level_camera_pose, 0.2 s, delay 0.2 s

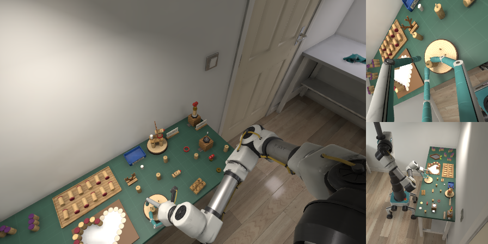R -131 869 260, -52 79 34, 66 62 -43, 27, tips 0 -25 200, 15 9 200, -15 9 200. Base. Camera 940, 0 76 65, 100 0 0
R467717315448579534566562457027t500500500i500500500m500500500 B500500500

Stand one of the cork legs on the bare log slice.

R467718315448579534566562457025m501500500
